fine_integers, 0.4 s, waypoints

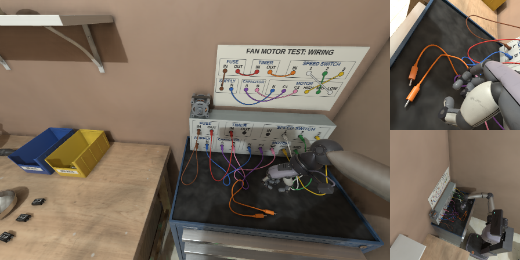R 438 -240 1053, -17 -11 -98, 34 93 -16, 8, tips 15 25 91, 14 54 92, 6 36 62, -9 34 56. Base. Head 6 38. Camera 137 6 1530, 78 8 -61, 10 -100 0
43829,-24034,105258,-5309,-29349,2114,799,1464,2482,9062,1448,5434,9204,570,3648,6180,-867,3376,5567,0,0,0,993,6613

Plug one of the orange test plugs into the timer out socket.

42826,-22582,104215,-145,-30043,2921,823,1469,2479,9063,1439,5412,9195,569,3652,6195,-886,3373,5523,6,1,0,982,6612
